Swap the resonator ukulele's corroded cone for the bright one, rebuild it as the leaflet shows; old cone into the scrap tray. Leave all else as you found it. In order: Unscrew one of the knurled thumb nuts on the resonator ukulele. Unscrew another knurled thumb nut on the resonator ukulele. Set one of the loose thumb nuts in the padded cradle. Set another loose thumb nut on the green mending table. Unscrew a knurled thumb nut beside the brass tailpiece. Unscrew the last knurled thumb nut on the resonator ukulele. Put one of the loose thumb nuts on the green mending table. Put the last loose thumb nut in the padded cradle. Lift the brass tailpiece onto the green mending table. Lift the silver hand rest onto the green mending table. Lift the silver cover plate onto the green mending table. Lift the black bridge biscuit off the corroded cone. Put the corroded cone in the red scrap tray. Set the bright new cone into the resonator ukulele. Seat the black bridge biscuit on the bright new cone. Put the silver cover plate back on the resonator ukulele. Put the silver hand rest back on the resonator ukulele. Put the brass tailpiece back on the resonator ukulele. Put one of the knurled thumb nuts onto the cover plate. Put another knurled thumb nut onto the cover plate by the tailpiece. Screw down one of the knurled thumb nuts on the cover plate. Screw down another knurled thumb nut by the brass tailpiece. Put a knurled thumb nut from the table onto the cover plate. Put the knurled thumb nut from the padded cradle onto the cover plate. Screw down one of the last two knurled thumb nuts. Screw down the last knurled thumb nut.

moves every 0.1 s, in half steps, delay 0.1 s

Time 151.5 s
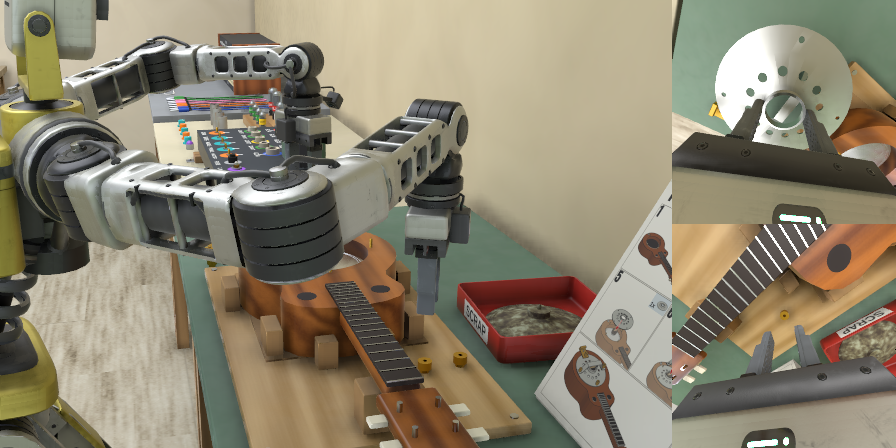C519 R527604472500600500522500598030e489558412 L486599590500600500556500417056e420550619

L513472393498518500500
L513472394500518500500
L513472394500518500500
L513472394500518500500
L513472394500518500500
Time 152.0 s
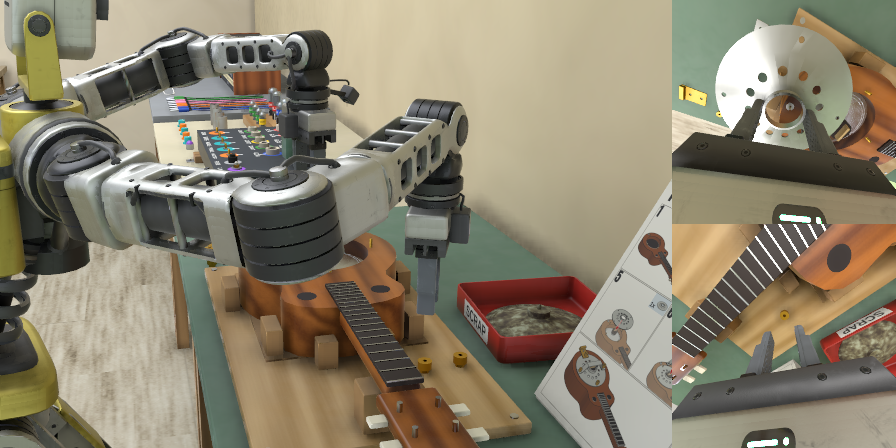C519 R527604472500600500522500598030e489558412 L489592561500600500541500409056e433546605

L511474396500518500500e539478428
L510488408498516500500e533486435
L509506424498514500500e527498446
L506532448500510500500
L504552470
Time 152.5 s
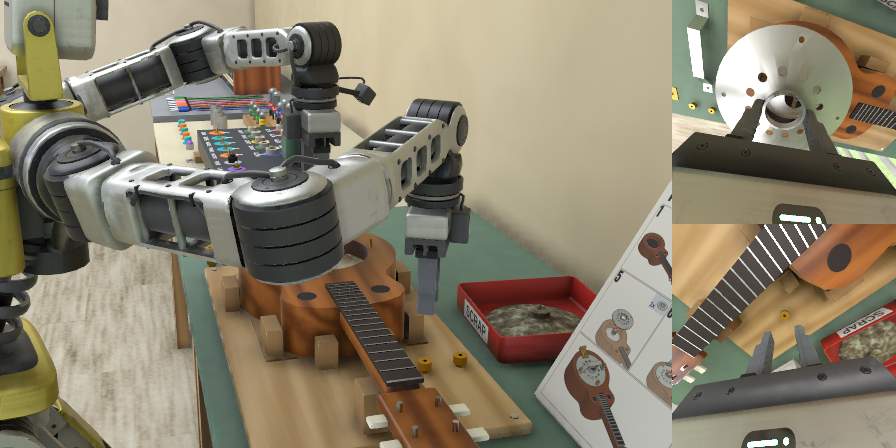C519 R527604472500600500522500598030e489558412 L492587537500600500527500404056e444542587

L502550488
L500540498
L498520500
L500506502
hold
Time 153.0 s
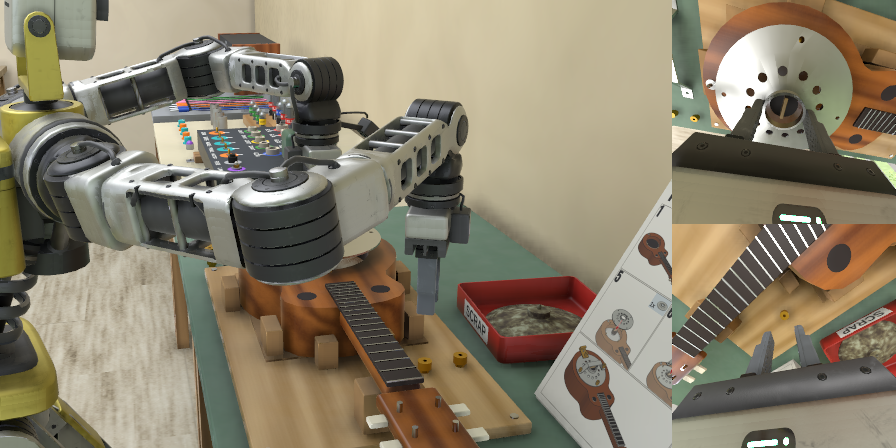C519 R527604472500600500522500598030e489559412 L493599531500600500524500403056e446547585

hold
L500498500
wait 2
L500500500500502500500
L498504500498502500500
L498508500
L500510500
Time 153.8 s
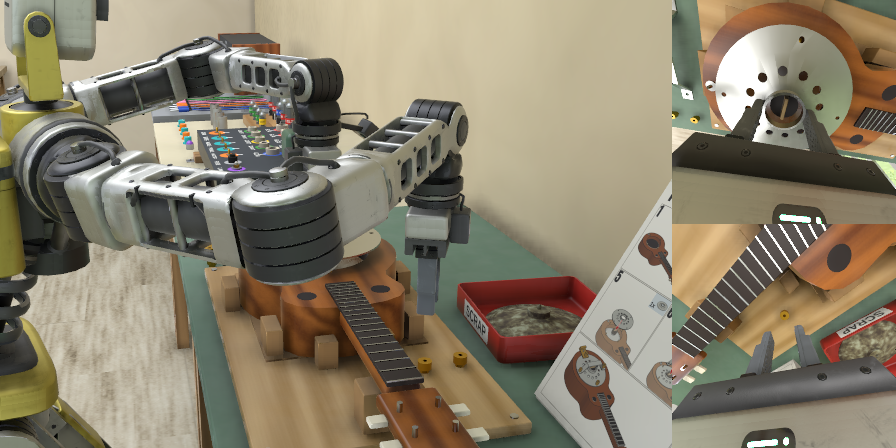C519 R527604472500600500522500598030e489559412 L493600531500600500523500403056e446548586

L500510500
L500510500
L500508500
L500508500
L500508500
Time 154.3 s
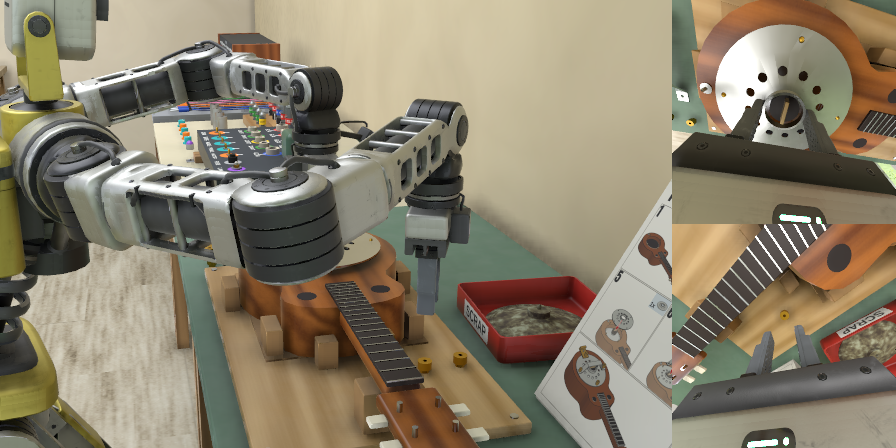C519 R527604472500600500522500598030e489559412 L493603531500600499524499403056e446549586

L500508500
L500506500
L500504500
hold
hold
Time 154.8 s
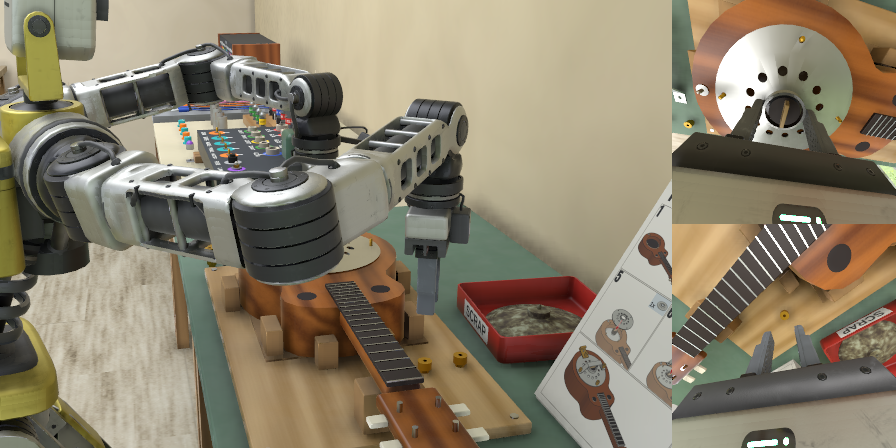C519 R527604472500600500522500598030e489559412 L493605531500600500524500403056e446550586

L500502500498500500524
hold
hold
L500500500500500500500
hold
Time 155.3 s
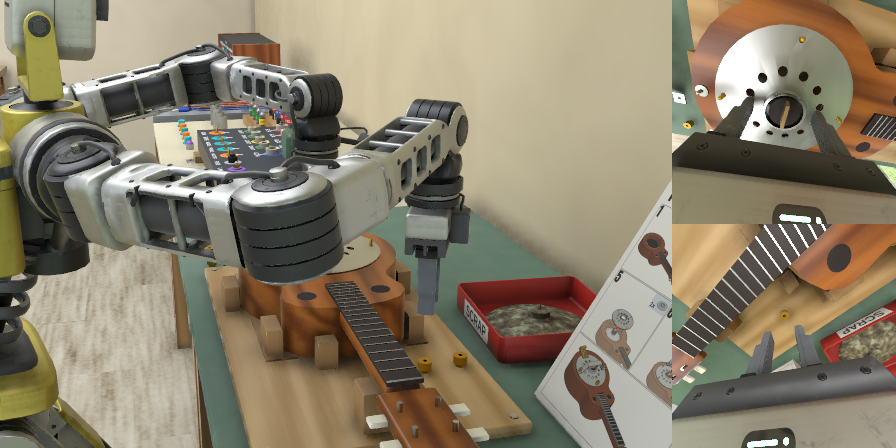C519 R527604472500600500522500598030e489559412 L493605531500600499524499403080e446550586

hold
L500484500
L500468502
L497454514
L494448529500500500464
L489460553
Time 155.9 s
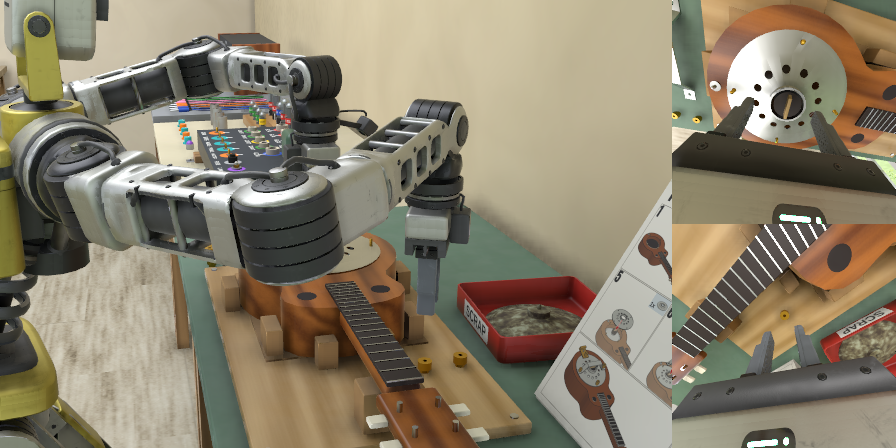C519 R527604472500600500522500598030e489559412 L492597533500600500524499403080e445547587

L486478571
L483500584
L484518591
L484532593
L482540590
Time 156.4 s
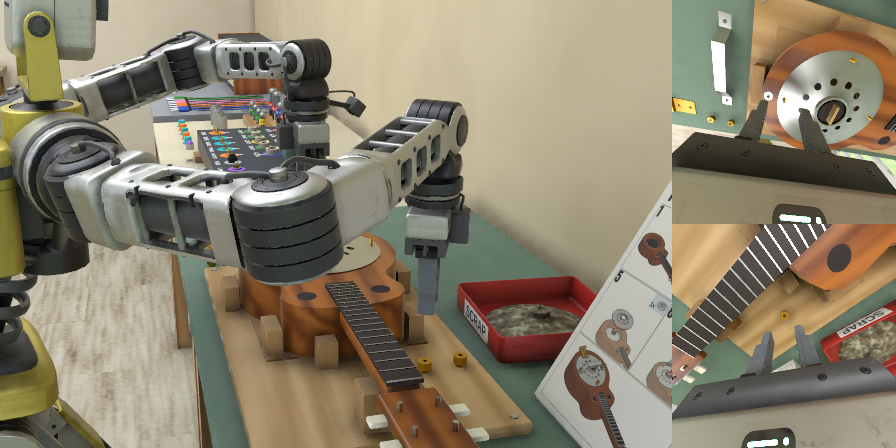C519 R527604472500600500522500598030e489559411 L489595552500600499524499403044e436547602

L482546588e455524554
L484548589e454520548
L485550585
L484552578
L489552555
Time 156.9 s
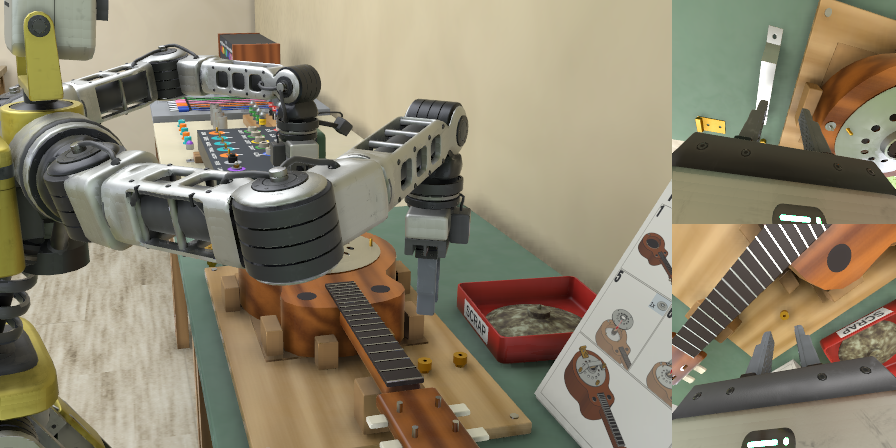C519 R527604472500600500522500598030e489559411 L484609579500600499523499403044e424554616

L494548531
L498528512
L500508502
L500500500
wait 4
L500514500500498500500
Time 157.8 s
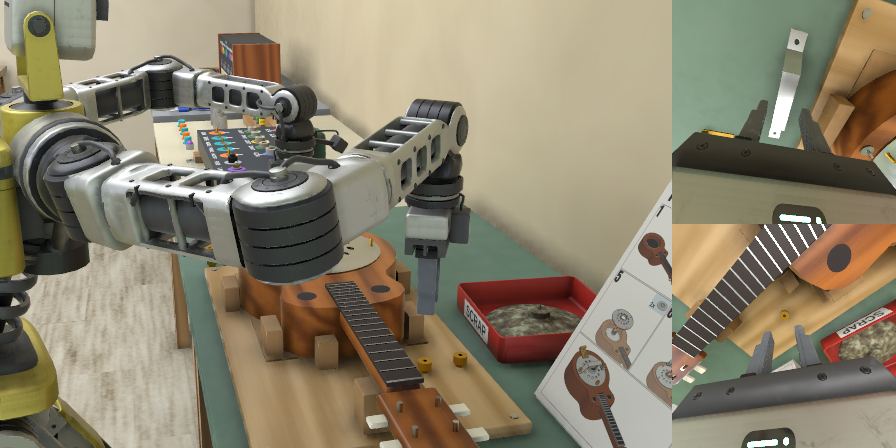C519 R527604472500600500522500598030e489559412 L482617585500600500523500403044e419559620

L500528500
L500530502
L500524500
L500514500
hold
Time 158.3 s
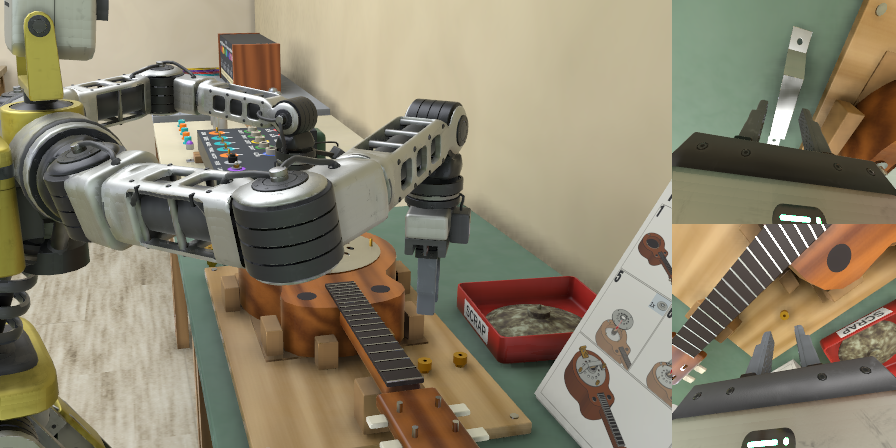C519 R527604472500600500522500598030e489559412 L482623585500600500524500403044e420562620

hold
L500500500500500500460
L500500500500500500460
L500500500500500500460
L500500500500500500490
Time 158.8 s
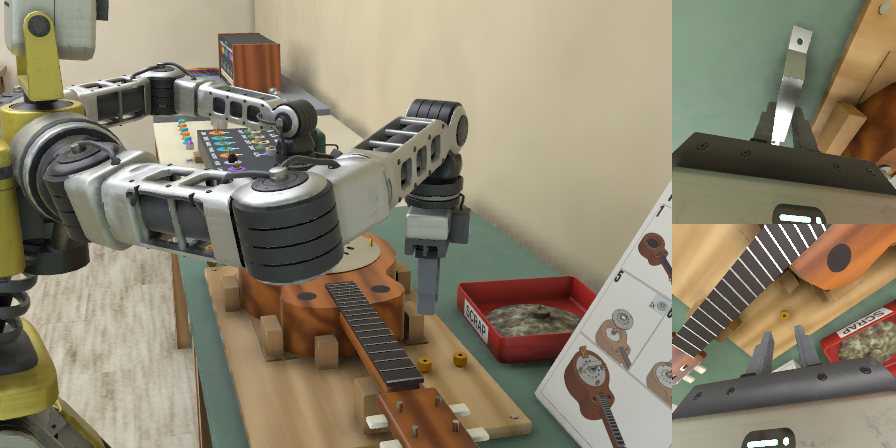C519 R527604472500600500522500598030e489559412 L482623585500600500524500403023e420562620

L500500500500500500490
L500500500500500500490
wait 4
L500486500
L500468500
L500444498
L499426494
L504426480
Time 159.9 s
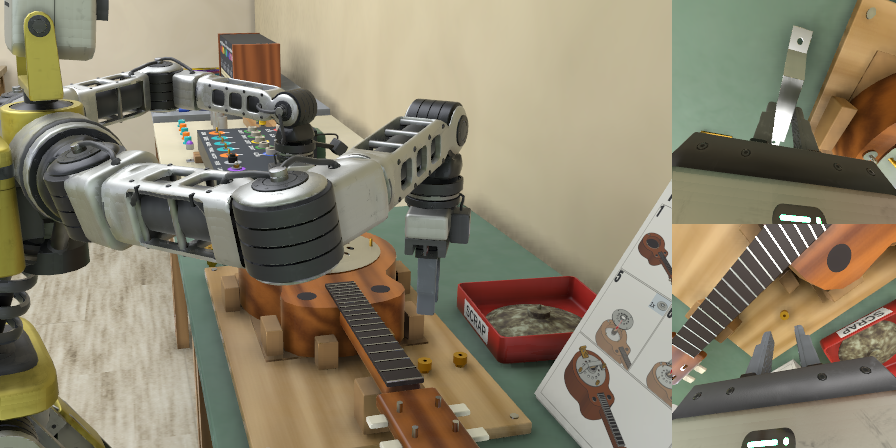C519 R527604472500600500522500598030e489559412 L482616585500600499524499403023e419559620

L507436463
L512452439
L516466422e542474462
L518476408e551476451
L520480402e552480445
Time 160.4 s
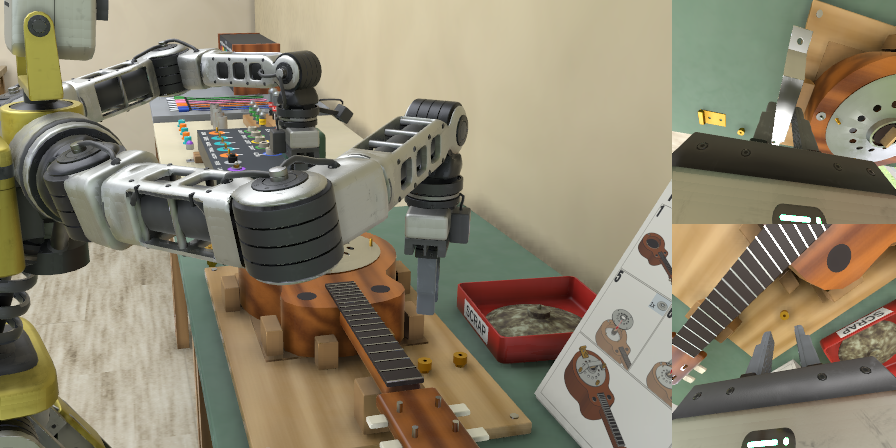C519 R527604472500600500522500598030e489558412 L485601572500600500524500403023e426551614

L520482402
L520482402
L520482400
L519482404
L515492417500502498500
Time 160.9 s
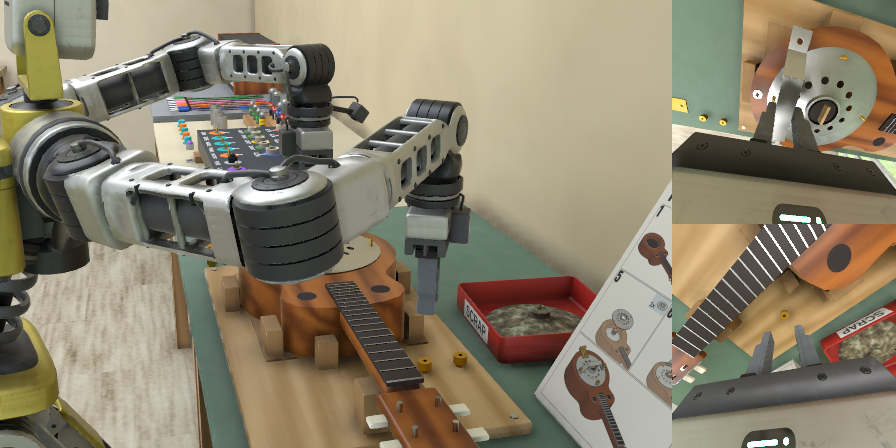C519 R527604472500600500522500598030e489558412 L490596545500600500524500403023e440546596

L511504437
L507508467
hold
hold
hold
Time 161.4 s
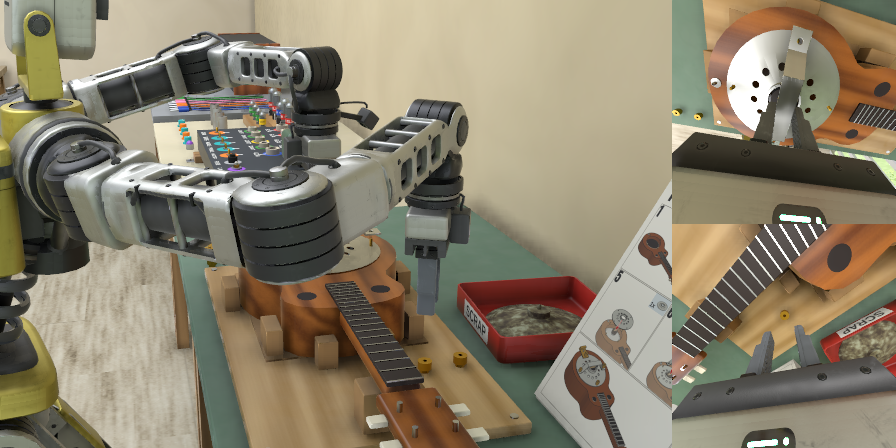C519 R527604472500600500522500598030e489558412 L493595531500600500524500403023e446546585

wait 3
L500500500
L500504500
L500510500
L500510500
L500508500
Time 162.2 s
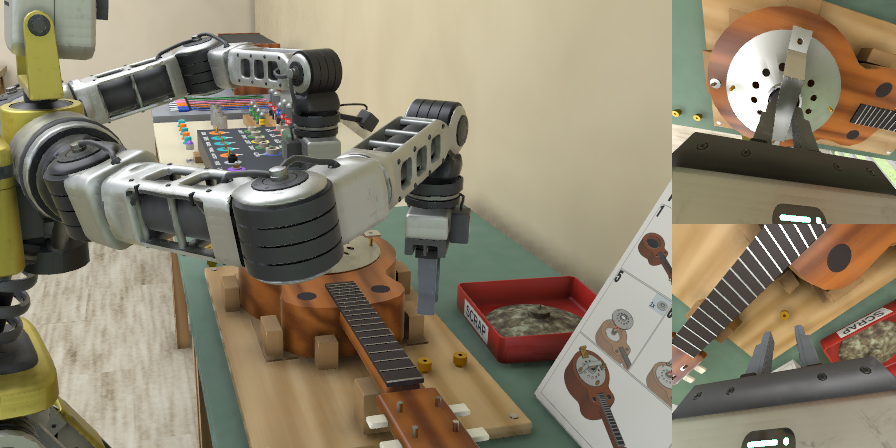C519 R527604472500600500522500598030e489558411 L493597531500600500524500403023e446546586

L500508500
L500510500
L500510500500498502500
L500510500
L500510500500500500500
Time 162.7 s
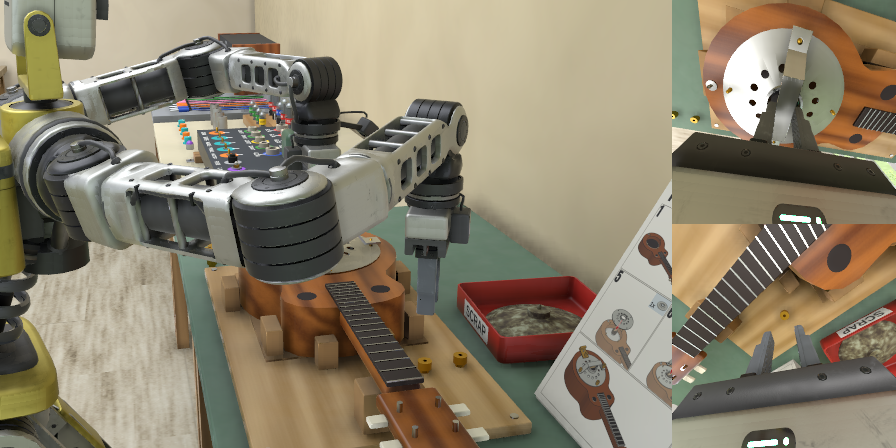C519 R527604472500600500522500598030e489558411 L493599531500600500524500403023e446548586

hold
L500502500
hold
hold
L500500500500500500521
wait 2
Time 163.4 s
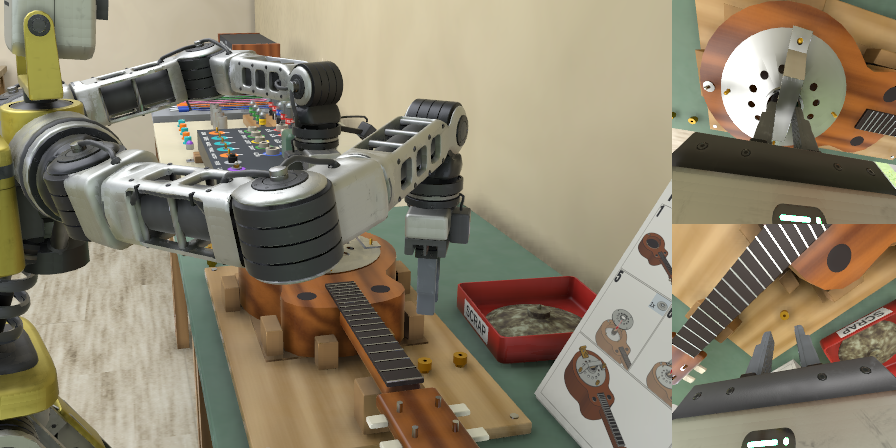C519 R527604472500600500522500598030e489558411 L493601531500600500524500403028e446549586

hold
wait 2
L497484504500498500500
L494466511500494500512
L482468529500484500500
L470482547500474500500
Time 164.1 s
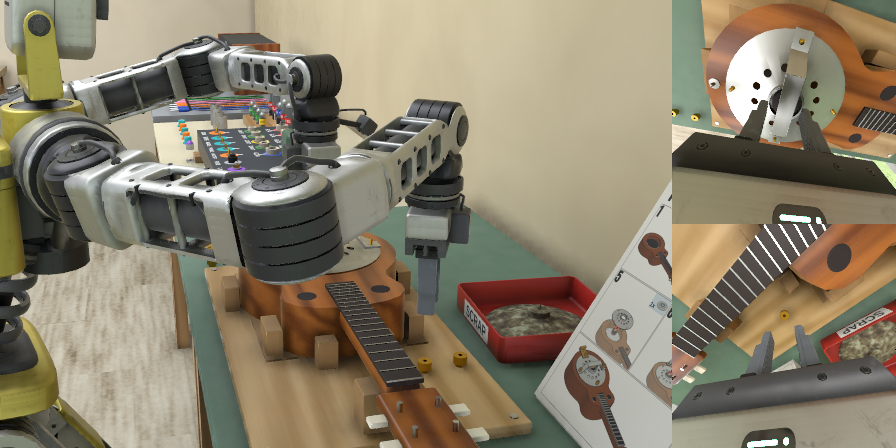C519 R527604472500600500522500598030e489558411 L492598531500600500525500403044e445547587

L458502567500464500500
L451520580500454500500e448496577
L448530586500452502500e442504578
L446532587500452502500
L446532587500450500500
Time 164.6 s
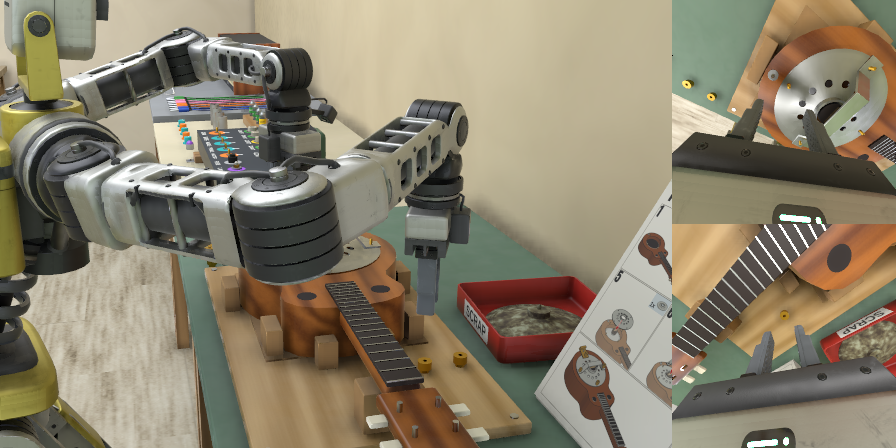C519 R527604472500600500522500598030e489559411 L481599550500600500559499419056e433546605

L446530587500450500500
L446530585502452502500
L446532585502452502500
L446530587500452500500e413516546
L446530587500452500500e411516539
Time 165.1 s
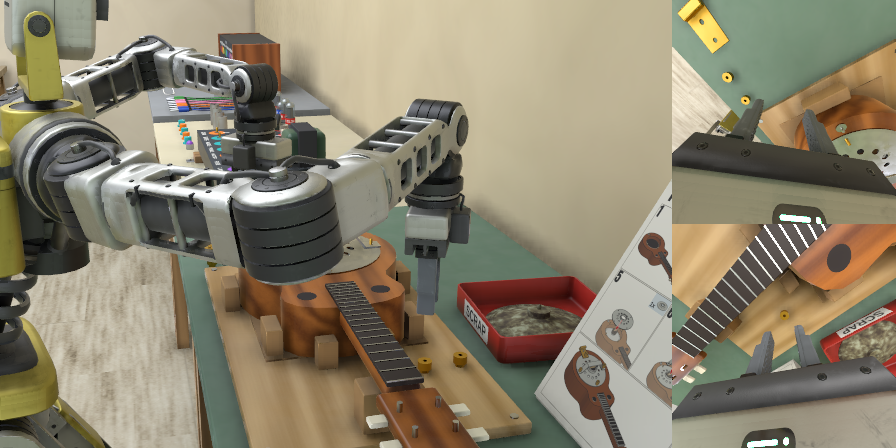C519 R527604472500600500522500598030e489559411 L466607574500600500589500455056e412551623

L448530586500452500500e410516531
R500502500 L446530585500452502500
L446530587502450502500
L448532586502452500500
L455536571500460500500
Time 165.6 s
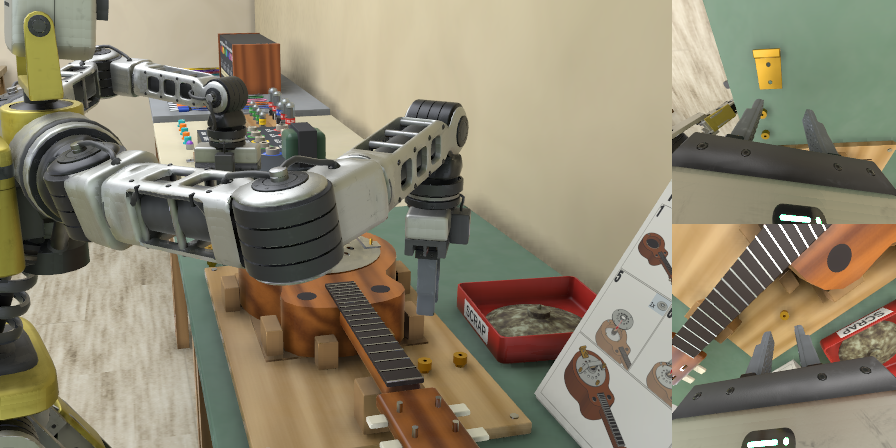C519 R527604472500600500522500598030e489559411 L451616599500600500600500501056e387556631

L465536554500470500500
L482522531502482500500
hold
L500500500
L500500500
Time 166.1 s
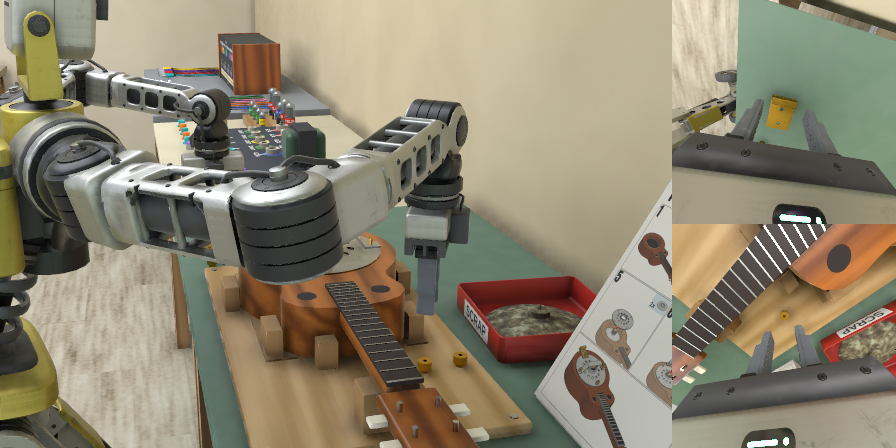C519 R527604472500600500522500598030e489559411 L443623611500600500597500524056e374560632

hold
hold
hold
L500514500500502500500
L500528500
L500532500500502500500
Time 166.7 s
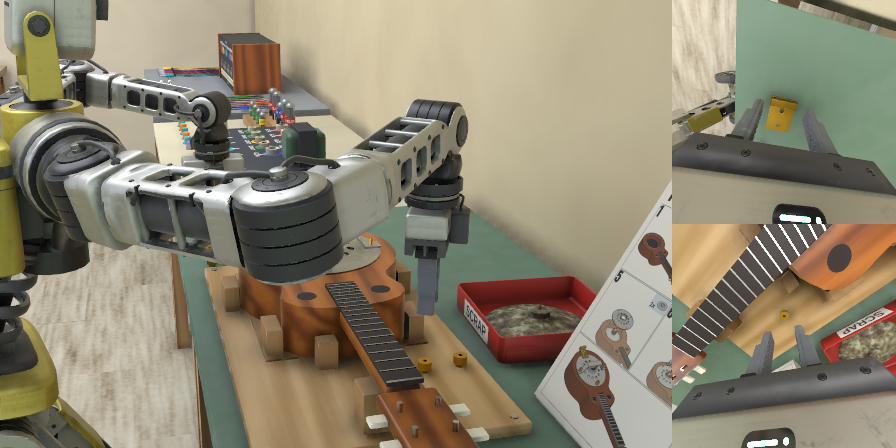C519 R527604472500600500522500598030e489559412 L443624611500600500597500524056e375561632

L500526500
L500514498
hold
hold
L500500500498500500460
L500500500498500500460
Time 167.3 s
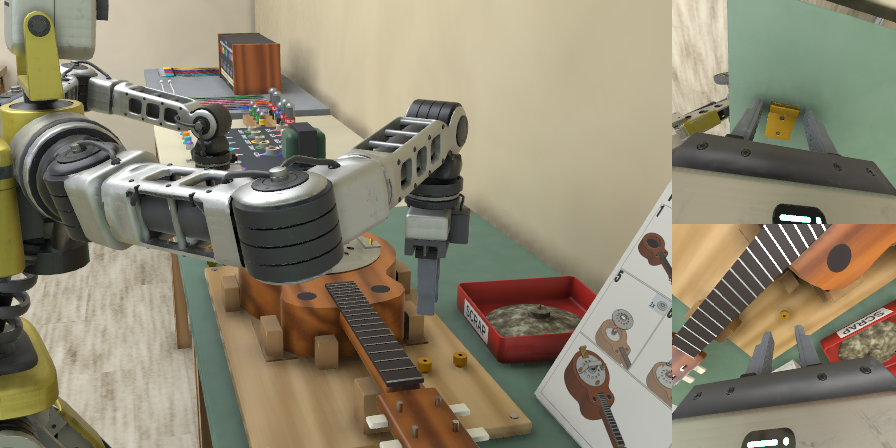C519 R527604472500600500522500598030e489559412 L443629611500600500597500523056e375562632

L500500502500500500460
L500500500500500500490
L500500500500500500490
L500500500500500500490
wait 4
L500484500
L502464498
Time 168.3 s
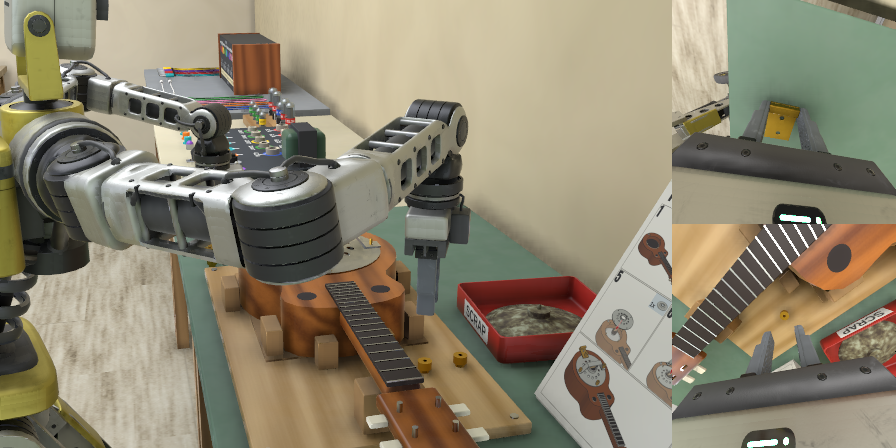C519 R527604472500600500522500598030e489559412 L443629611500600499597500523039e375562632

L511444488e513476498
L521434476
L537436458
L548446444
L556454434
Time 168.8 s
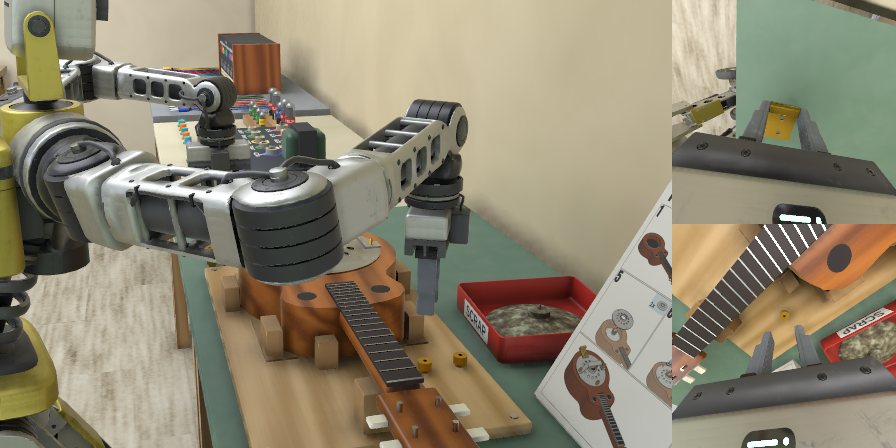C519 R527604472500600500522500598030e489559412 L448615605501600500597500523039e381557632

L562456427
L564458425e591466473
L564462425500498500500e591464465
L564468423e588470458
L567474422
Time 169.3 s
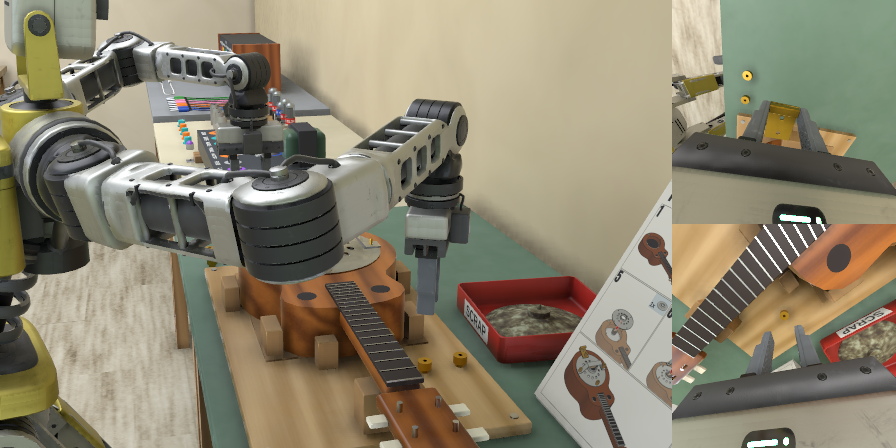C519 R527604472500600500522500598030e489558412 L464603586500600500597500524039e405548626

L567482422
L566492424
L556508434
L543516449
L524514472
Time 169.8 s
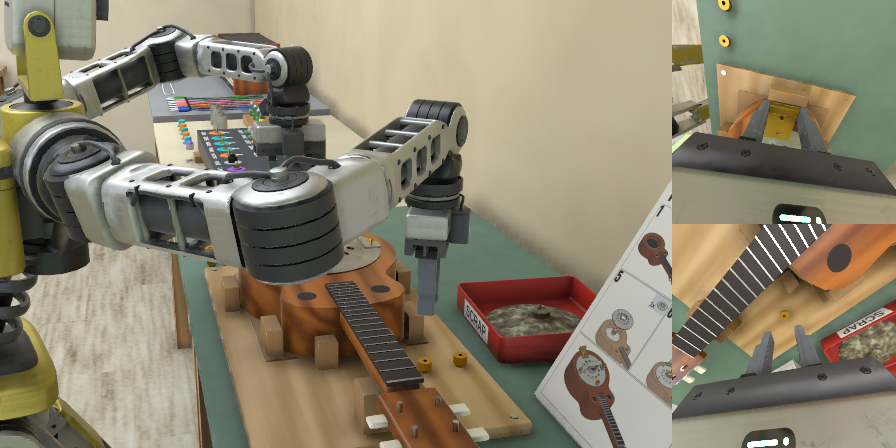C519 R527604472500600500522500598030e489559412 L482600565499600500597501524039e427545611

hold
hold
hold
hold
hold
hold
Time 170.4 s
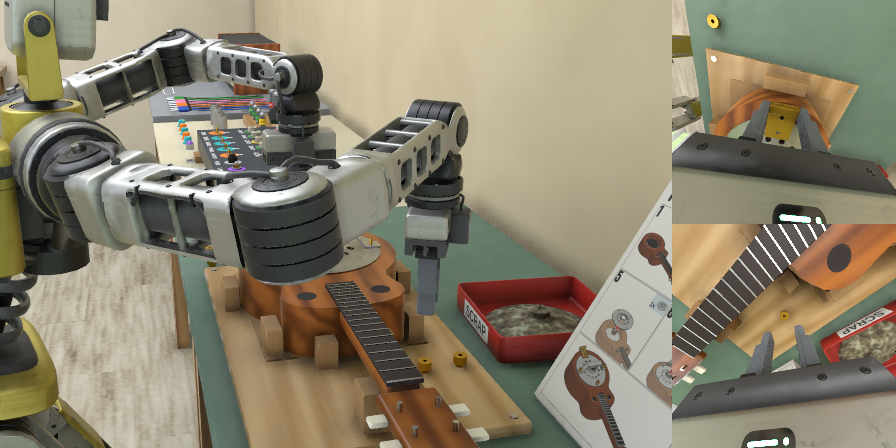C519 R527604472500600500522500598030e489559412 L485601561500600500597500524039e430546608

L500500500
L500504502500498500500
L502510502
L500510500
L500508500
L500510500
L500510500
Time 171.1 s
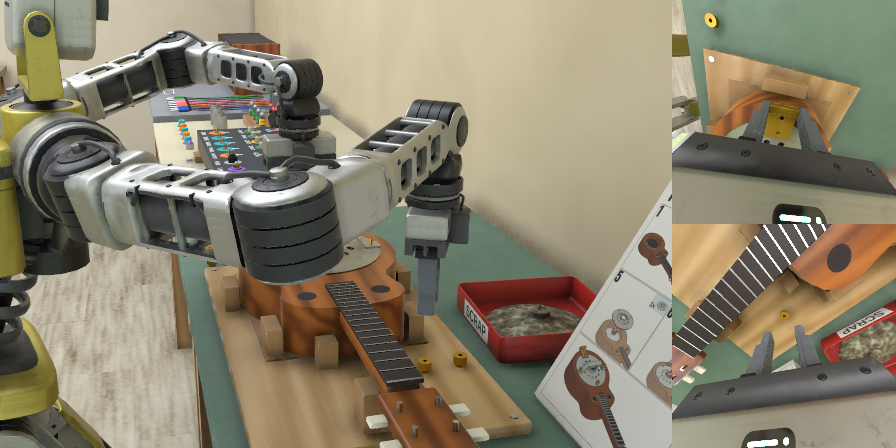C519 R527604472500600500522500598030e489559412 L485603561500600500597500525039e430547608

L500510500
L500510500
L500510500
L500506500
hold
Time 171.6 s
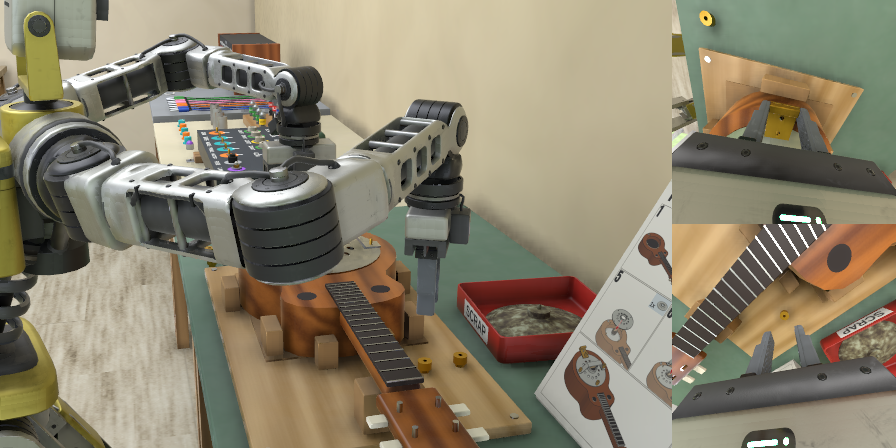C519 R527604472500600500522500598030e489559412 L485606561500600500597500525039e431548609

hold
L500502500500500500517
hold
hold
hold
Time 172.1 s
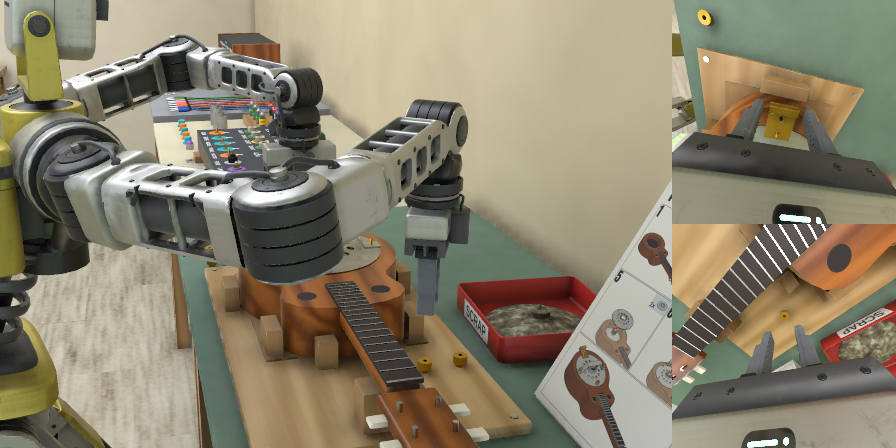C519 R527604472500600500522500598030e489559412 L485607561500600500597500525056e431548609

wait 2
R500536500 L500486500
R498568500 L498472502
R498566500 L493466505
R500542500 L484470511500500500474
R500520500 L461492523e466486526
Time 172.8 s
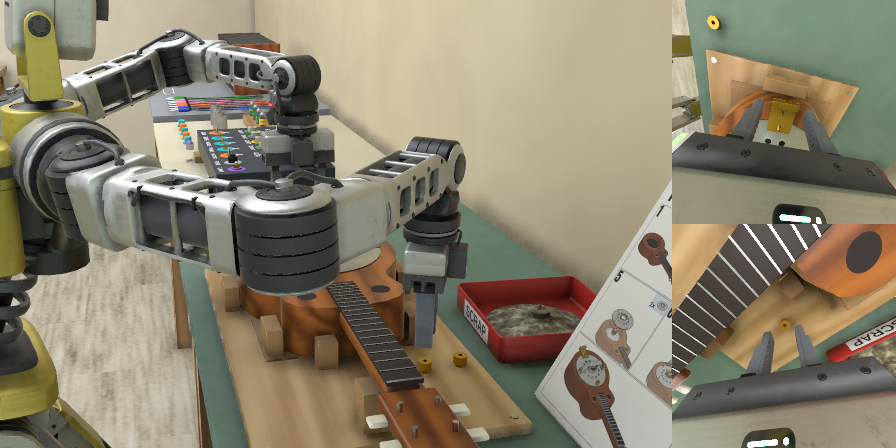C519 R527615472500600500522500598030e489561411 L485602562500600500597500525056e430546609

R500506500 L440518535
L426534544
L421540547
L419540547
L420540545
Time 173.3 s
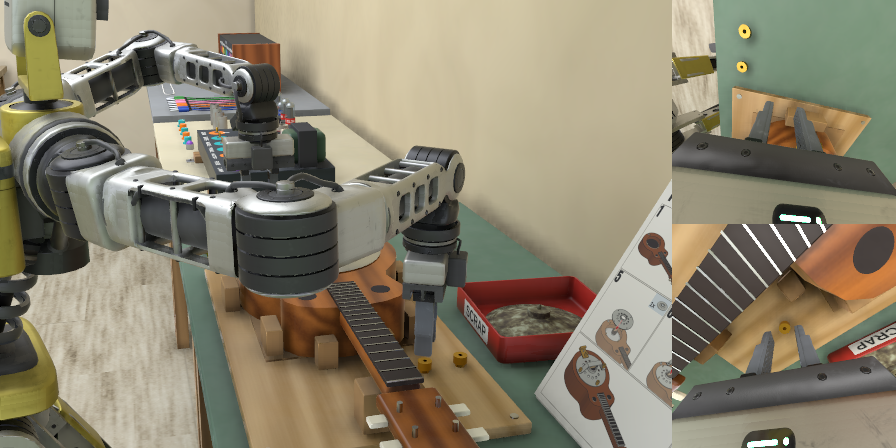C519 R527618472500600500522500598030e489562411 L466608573501600500597500525030e415547621

L421540547
L424542546
L433544538
L449542529
L473526515
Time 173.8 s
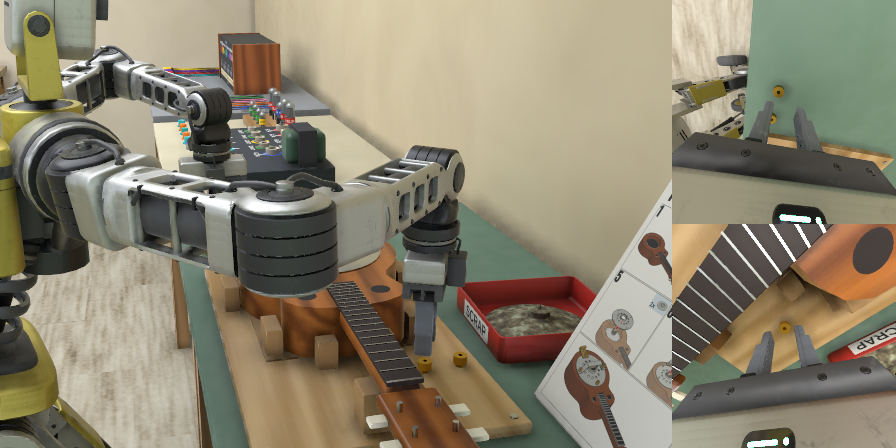C519 R527618472500600500522500598030e489562411 L447618584501600499597500525030e392555630

hold
L500500500
hold
hold
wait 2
R500514502 L500514502
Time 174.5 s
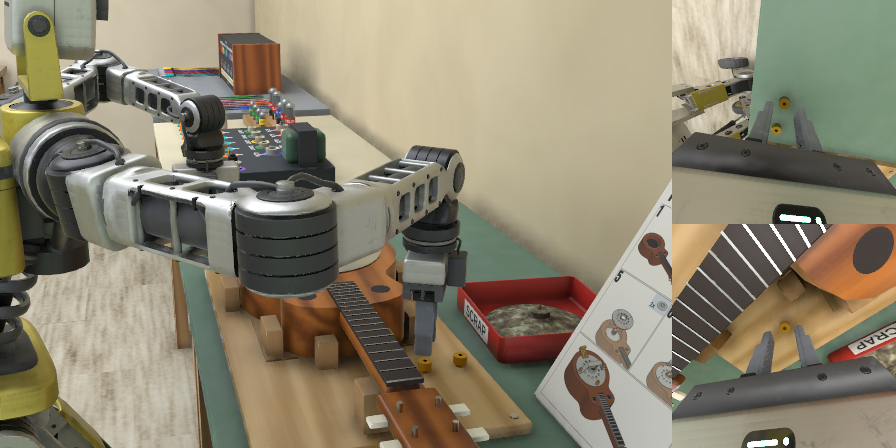C519 R527618472500600500522500598030e489562411 L444621586500600500597500525030e388557631

R502528502 L502528502e509504498
R502532500 L502530500
R500526500 L500524500
R498514500 L498514500
L500504500
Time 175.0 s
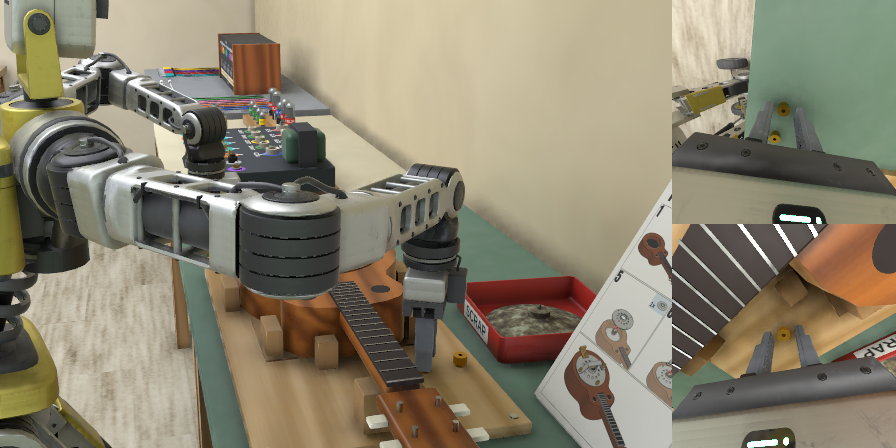C519 R527624472500600500522500598030e489562411 L444627586500600500597500525030e389559631

R500500500
R500500500500500500470 L500500500500500500470
hold
hold
hold
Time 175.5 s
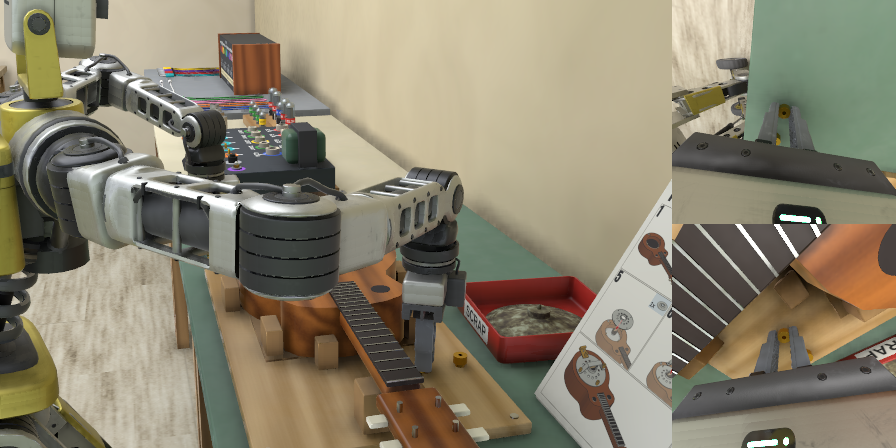C519 R527624472500600500522500598016e489563411 L444628586500600500597500525016e389559631

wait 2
R500484500 L502486500
R500466502500504500500 L502470498500498500500
R492444511500514500500 L507450493500488500500
R484428521500528500500 L517438487500474500500
R472426537500550500500e511472516 L529440479502452500500
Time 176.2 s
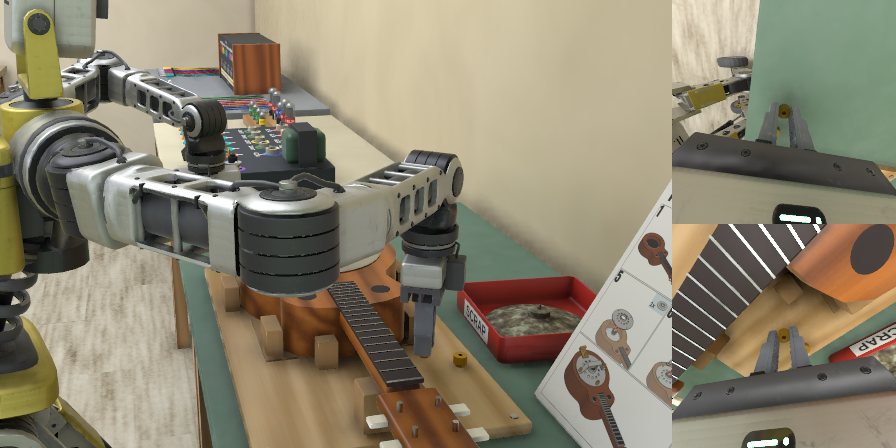C519 R526617473500600500527500596016e489561411 L445621585500600500596500528016e389557631

R462434549500570500500 L541448469500432502500e553462482
R453444560500584500500 L551454461500418500500
R448456567500594500500 L556460454500408500500
R447472571500598500500 L558464453500404500500
R445484573502600500500 L558464454500404500500
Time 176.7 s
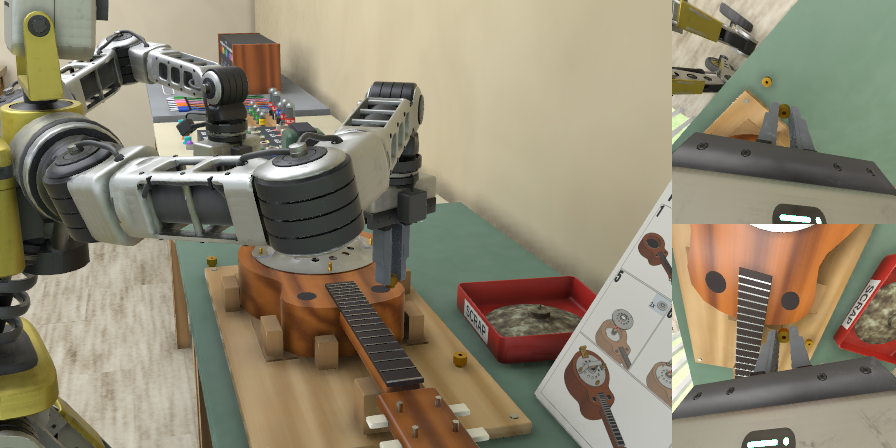C519 R515600487500600500581500558016e494554419 L456607576500600500558500581016e404547626

R445494573502600500500e524470554 L558466456500404498500e558462456
R445498571502600500500e523468560 L558470456500404498500e552462453
R451508562500590502500e519476557 L558476454500404498500e553468451
R462516549500574500500 L558482453500402500500e551474449
R478514530502546500500 L560490453500402500500e550478445
